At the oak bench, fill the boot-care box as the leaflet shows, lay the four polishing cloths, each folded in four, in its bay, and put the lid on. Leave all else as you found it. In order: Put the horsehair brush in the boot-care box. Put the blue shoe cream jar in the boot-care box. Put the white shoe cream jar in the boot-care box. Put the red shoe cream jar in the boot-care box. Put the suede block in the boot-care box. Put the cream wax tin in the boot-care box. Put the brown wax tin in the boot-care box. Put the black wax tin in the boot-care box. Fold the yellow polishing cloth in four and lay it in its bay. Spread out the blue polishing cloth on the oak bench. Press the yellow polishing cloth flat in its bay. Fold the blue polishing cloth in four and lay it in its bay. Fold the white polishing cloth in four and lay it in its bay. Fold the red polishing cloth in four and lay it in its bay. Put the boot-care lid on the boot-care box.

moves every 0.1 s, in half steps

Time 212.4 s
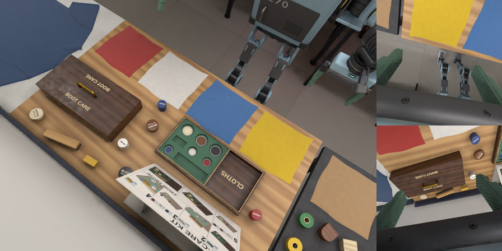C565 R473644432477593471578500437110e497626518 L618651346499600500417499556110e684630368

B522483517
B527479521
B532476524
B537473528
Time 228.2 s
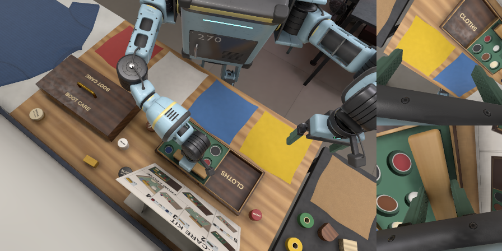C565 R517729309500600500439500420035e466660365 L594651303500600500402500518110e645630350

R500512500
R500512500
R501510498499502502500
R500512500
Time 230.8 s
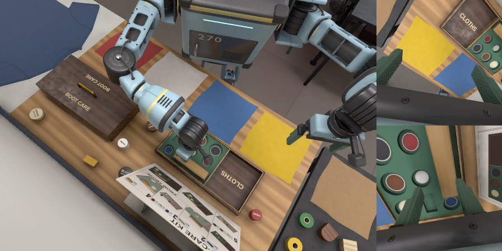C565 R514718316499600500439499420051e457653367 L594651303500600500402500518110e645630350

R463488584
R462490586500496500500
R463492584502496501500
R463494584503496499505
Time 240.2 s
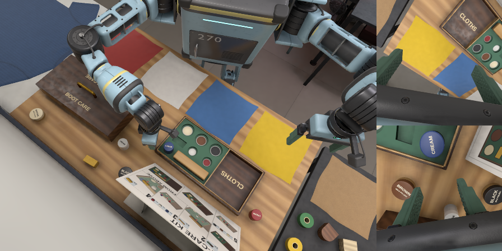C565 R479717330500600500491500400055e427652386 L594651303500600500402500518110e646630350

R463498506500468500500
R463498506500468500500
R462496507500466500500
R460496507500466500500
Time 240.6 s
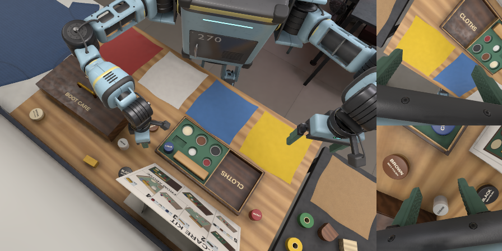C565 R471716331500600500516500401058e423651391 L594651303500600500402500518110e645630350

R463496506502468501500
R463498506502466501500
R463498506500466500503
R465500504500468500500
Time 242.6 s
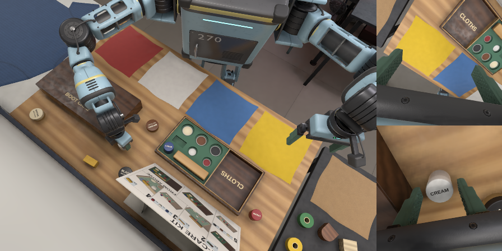C565 R447735332500600501574500432056e417658400 L594651303500600500402500518110e645630350

R499514502
hold
R500500500
hold
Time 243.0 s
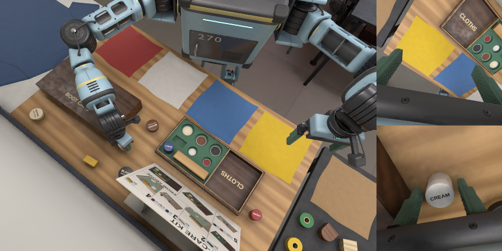C565 R447737332500600500574500432056e417659400 L594651303500600500402500518110e645629350

R500500500500500500496
hold
R500500500500500500496
hold
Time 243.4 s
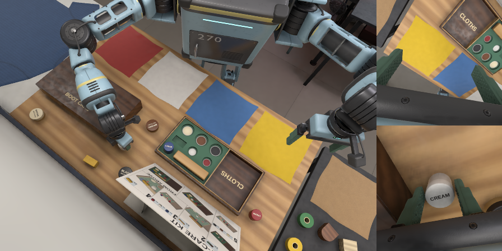C565 R447737332500600500574500432048e417659400 L594651303500600500402500518110e645629350

R500500500500500500496
hold
R500500500500500500496
hold
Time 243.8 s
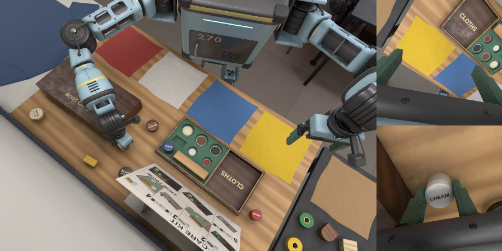C565 R447737332500600500574500432040e417659400 L594651303500600500402500518110e645630350

R500500500500500500496
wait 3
R501476498
R505448498
R512424499
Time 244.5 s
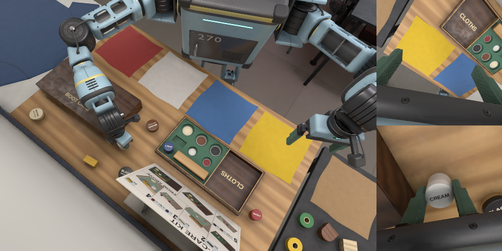C565 R447731332500600500574500432040e417656400 L594651303500600500402500518110e645629350

R520418498
R548432495e510468482
R576460492
R592482490
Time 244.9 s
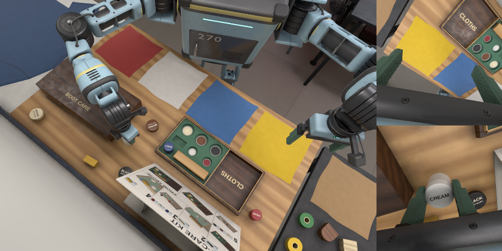C565 R458717331500600500574500432040e419650397 L594651303500600500402500518110e645629350

R594494491
R595498493
R595498491
R595498491498500499500e549498452
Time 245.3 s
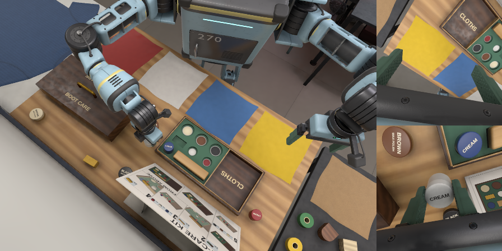C565 R476717329500600501574501432040e428651386 L594651303500600500402500518110e645629350

R595498491e554496452
R595498491
R595496491
R595498491
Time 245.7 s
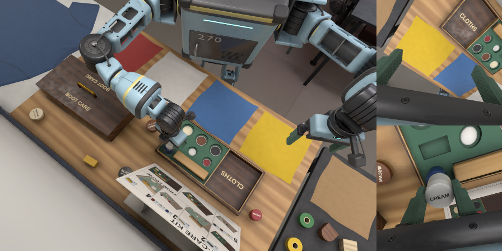C565 R500716327500600500574500432040e441651376 L594651303500600500402500518110e645630350

R595502491
R584522493
R566540494
R537550496
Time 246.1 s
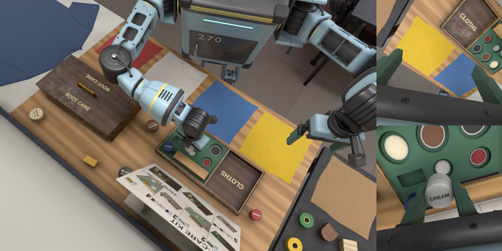C565 R518721325500600501574501432040e455655368 L594651303500600500402500518110e645630350

R513546499
R499526502
R499508502
hold
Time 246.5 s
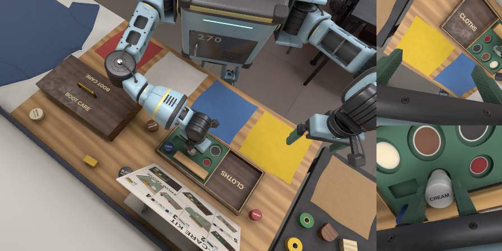C565 R519727325500600500574500432040e457658368 L594651303500600500402500518110e645630350

hold
hold
R500504500
R500508500
R500512500
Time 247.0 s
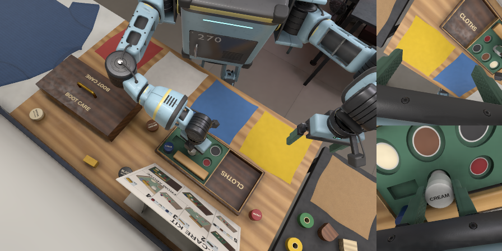C565 R520728325500600500574500432040e457659368 L594651303500600500402500518110e645630350

R500512500
R499512502
R499510502
R502510501
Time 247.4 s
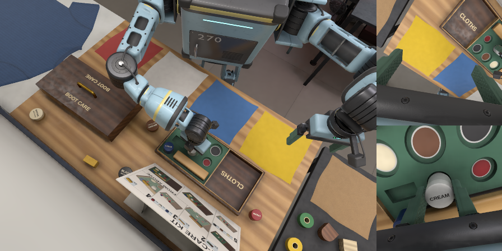C565 R520730325500600500574500432040e457660368 L594651303500600500402500518110e645630350

R502512501
R500512500
R500510500
R500510500
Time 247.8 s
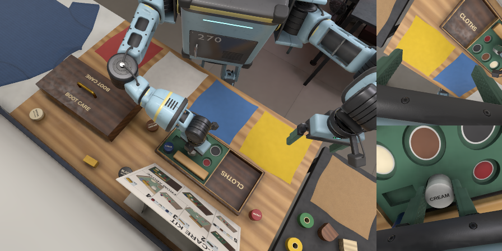C565 R520733325500600500574500432040e458661368 L594651303500600500402500518110e645630350

R500500500
hold
hold
hold
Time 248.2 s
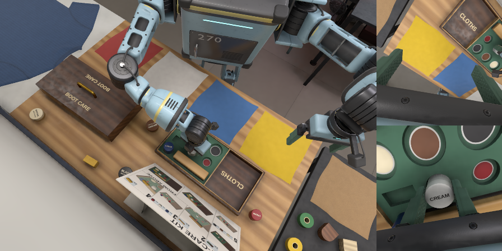C565 R520733325500600500574500432040e458661368 L594651303500600500402500518110e645630350

hold
hold
R500500500500500500512
hold
hold
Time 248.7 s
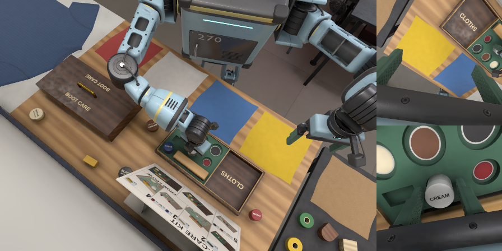C565 R520733325500600500574500432052e458661368 L594651303500600500402500518110e645630350

hold
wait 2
R500474500 L495522487497502501496e502498501
R498448499 L490546474493504501489e507492505
R489432500 L487564464491506500500e505494504
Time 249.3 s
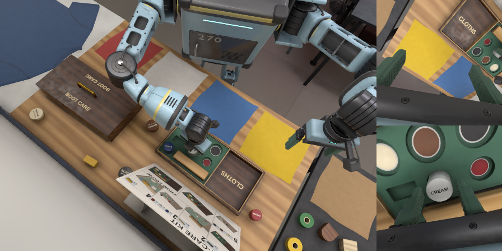C565 R520727325500600500574500432052e457658368 L593656300499600498402500519099e646629350

R477430503500500500505 L485574459490506502495e499510497
R448446508500498500500 L487570459490506502500
R421466511500494500505 L488558467490504502497
R406484516502494501500 L490552472490502502500
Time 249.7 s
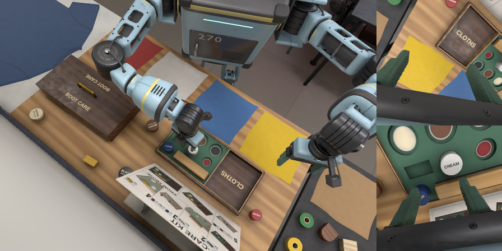C565 R509715327500600500575500434062e447652372 L590670292498600491403500523091e645633349

R401490516502494501504 L492548474490504502496
R404494515500494500500 L493546475493504501500
R404494515500494500504 L494548473493502501496
R404492515502494501500 L492548474492502503500
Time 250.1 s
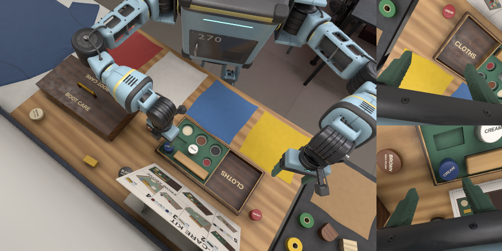C565 R490713330500600500578500437070e431650383 L588680287496599486403500526083e645638348

R404492515502494501505 L492546474490504502496
R402492514500494500500 L494546473491504500500
R403494512500494500500 L492548473493502501496e495516498
R405498502502494501500 L490548474492502503500
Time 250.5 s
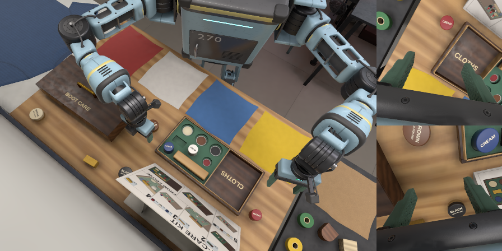C565 R466712334501600500581499441075e419650395 L586692280494598479404500528075e643643347

R404502489502494501500 L490548474493504501497
R408506475500494500500e487496520 L490546472493504501500
R410512465499494502503e495498507 L489546471492504503497
R413514460499496502500e502502495 L489544471492504503500
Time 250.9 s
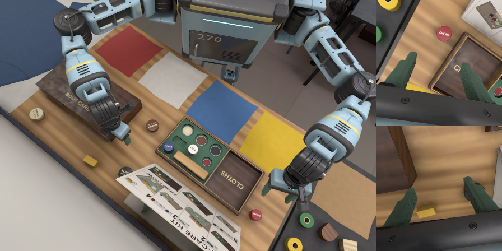C565 R448712330501600500583499445075e416649400 L584701275492596475405500530069e640648346

R411518459502496501500 L488546473495502502497
R412512457500494500500 L486540472493502501500
R413518460499494502500 L488546473493504501496
R425532463499496502500 L487552470495504502500
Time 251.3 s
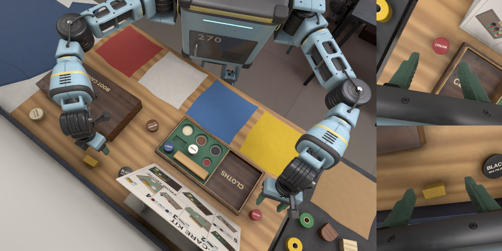C565 R428715321501600500585499448078e418651397 L581711269490595470405500533062e636654344

R438546466 L486560468496502500500
R463552475499498502500 L490558474
R485546485 L493544482
R496528494 L497522492499500502500
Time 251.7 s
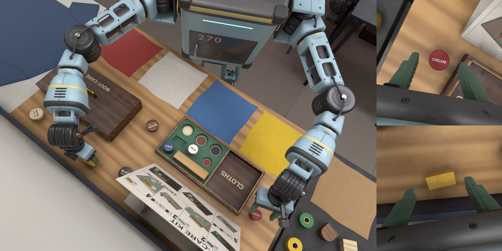C565 R417726315501600500586500450078e424657391 L578724262489594468406500534062e627660343

L498506499
R502500501500500500500
hold
L500502500500500500497
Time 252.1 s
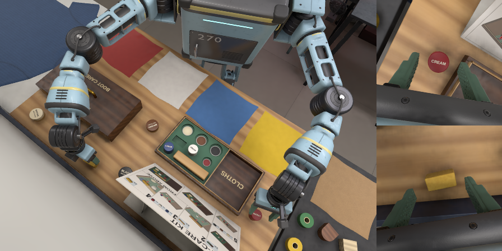C565 R417727315500600500586500450078e424657390 L578724262488594468406500534062e627661343

L500510500
L497520501
L497528501e491506500
L497534501500500500497
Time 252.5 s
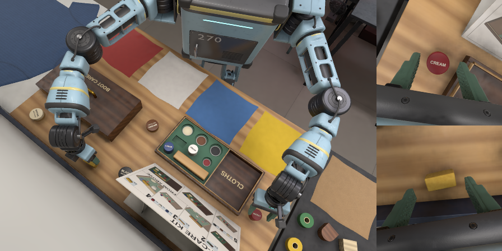C565 R417727315500600500586500450078e424657390 L577727262488594468406500534059e626662343

L497536501
R500502500 L497538503
L500528500
L500520500
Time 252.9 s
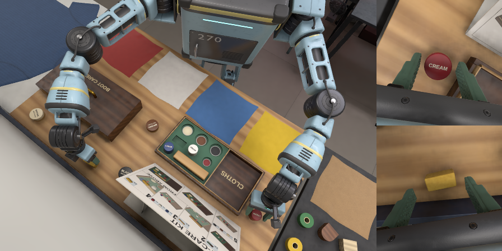C565 R417727315500600500586500450078e424657390 L577736262488594468406500534056e624666343

L500510500
hold
hold
L500500500500500500496
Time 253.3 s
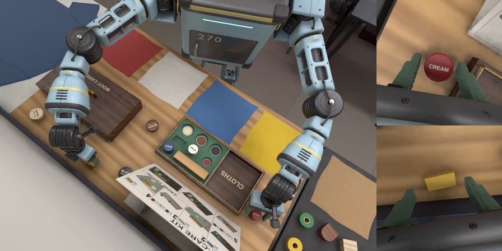C565 R417727315500600500586500450078e424657390 L577737262488594468406500534056e623667344

hold
L500500500500500500496
hold
L500500500500500500496
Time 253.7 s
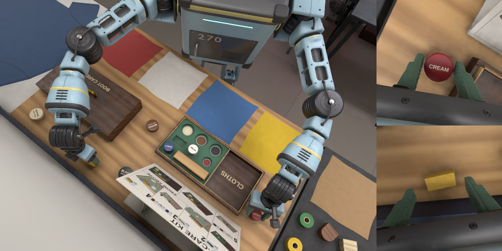C565 R417727315500600500586500450078e424657390 L577737262488594468406500534044e623667344

hold
L500500500500500500496
hold
L500500500500500500496
hold
L500500500500500500496
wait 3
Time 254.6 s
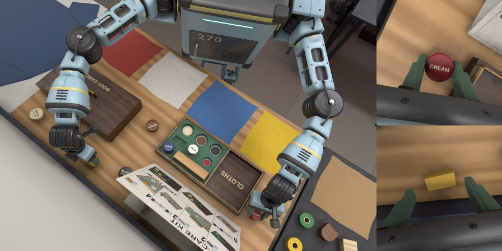C565 R417727315500600500586500450078e424657390 L577737262488594468406500534040e623667344

L499476502
L498448505
L492424514
L482422527e531456498
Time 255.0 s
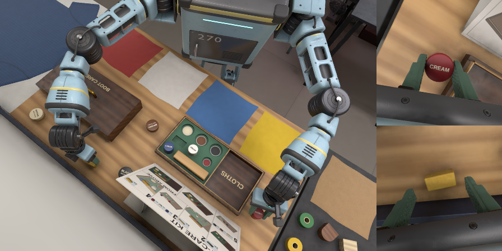C565 R417727315500600500586500450078e424657390 L576727264488594468406500534040e627662343

L463442545e526462500
L444470563
L436488572
L433494573500500500500
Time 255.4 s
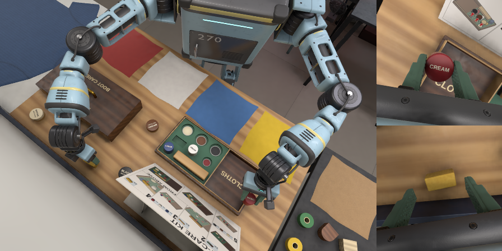C565 R417727315500600500586500450078e424657390 L568719274488594468406500534040e631657343

L432496571
L432496571
L433496573e475494493
L434496571e470492493
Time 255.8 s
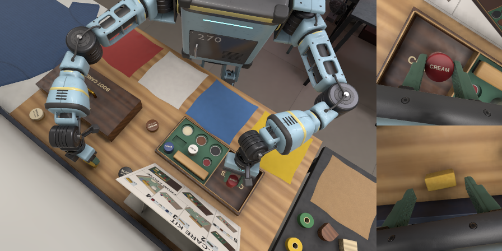C565 R417727315500600500586500450078e424657390 L551718293488594468406500534040e628656342

L431496573e464496493
L434502571e459502493
L440516568
L447530557
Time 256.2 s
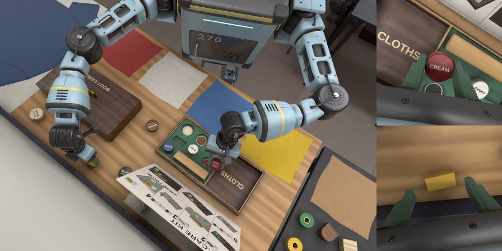C565 R417727315500600500586500450078e424657390 L537719309488594468406500534040e619657341

L470542533
L492542509
L500528500
L500510500
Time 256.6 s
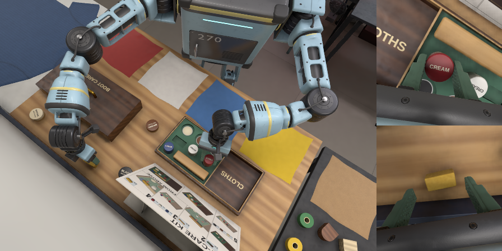C565 R417727315500600500586500450078e424657390 L533727313488594468406500534040e615662342

hold
hold
L500500500
L500504500
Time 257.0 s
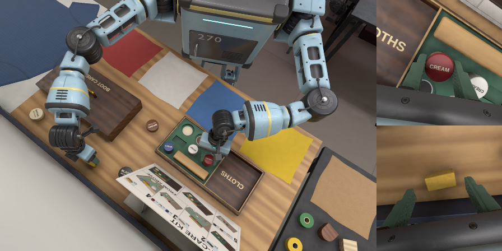C565 R417727315500600500586500450078e424657390 L533727313488594468406500534040e615662342

L500508500
L499512502
L499512502
L499510502
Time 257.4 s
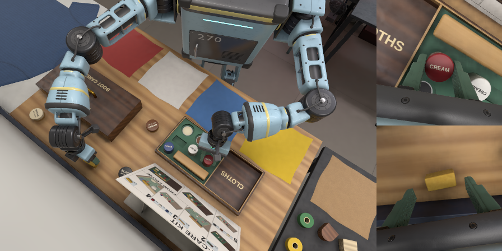C565 R417727315500600500586500450078e424657390 L533729313488594468406500534040e615663342

L500510500
L500512500
L500500500
hold
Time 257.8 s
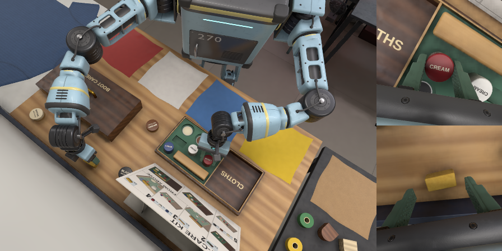C565 R417727315500600500586500450078e424657390 L533731314488594468406500534040e615664342

hold
hold
hold
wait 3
L500498504
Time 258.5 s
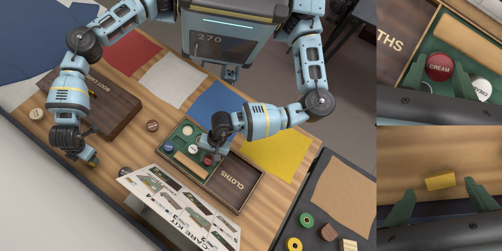C565 R417727315500600500586500450078e424657390 L533730314488594468406500534040e615664342

L500500504
L501506503
L500510500
L500512500
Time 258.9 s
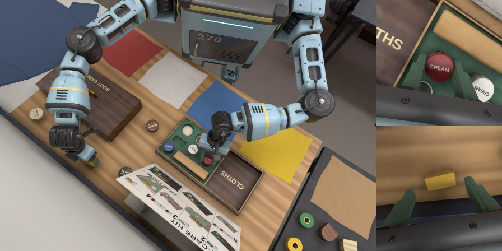C565 R417727315500600500586500450078e424657390 L533732314488594468406500534040e615665342

L500510500
L500512500
L500512500
L500500500
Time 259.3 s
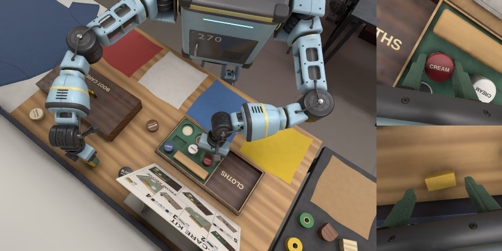C565 R417727315500600500586500450078e424657390 L533733314488594468406499534040e615666342

hold
hold
hold
hold
hold
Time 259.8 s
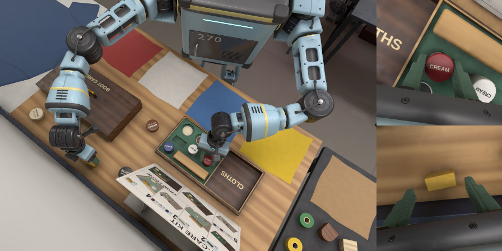C565 R417727315500600500586500450078e424657390 L533733314488594468406500534040e615666342

L500500500500500500512
hold
hold
hold
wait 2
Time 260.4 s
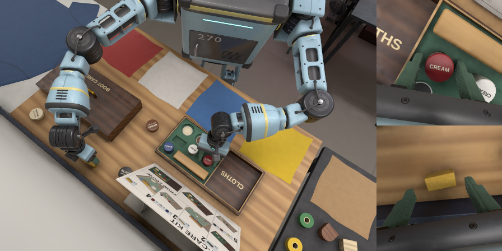C565 R417727315500600500586500450078e424657390 L533733314488594468406500534052e615666342

R499506497500500500497 L501476503
R499514497500500500496 L505452504
R499520497 L515432506
R499524497 L530430511503500499503
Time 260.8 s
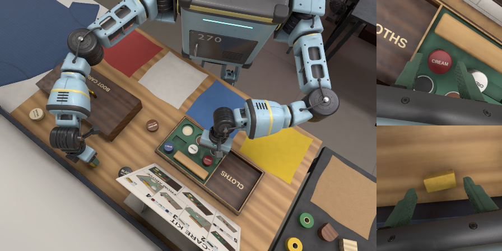C565 R417729314500600500586500450074e425659389 L534726315488594468406500534052e618661342

R499520497 L553444512505500498500e552462501
R501512498 L576464516508500497504e570470509
R501506498500500500497 L586476518508500497500e578480517
R501506498 L589478517508500497500
